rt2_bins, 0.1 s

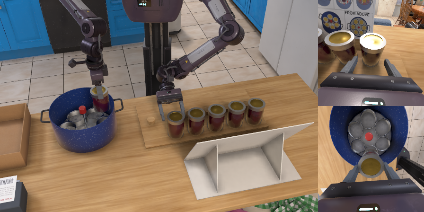R 540 -197 217, 0 0 -100, -96 -27 0, 73. L 538 110 72, 84 23 -50, 26 -97 0, 80. Base. Camera 1666 139 1115, -75 -6 -66, -6 100 -3

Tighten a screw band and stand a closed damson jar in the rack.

0 128 128 111 128 128 128 109 135 130 124 129 126 128 69 128 128 128
